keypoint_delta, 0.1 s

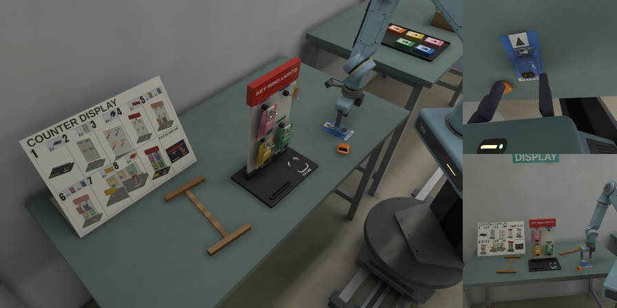R 411 789 1004, 1 100 0, 58 0 81, 61. Base. Camera 850, 0 70 71, 100 0 0

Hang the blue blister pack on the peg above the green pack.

R500501500500500500500500500 B500500500
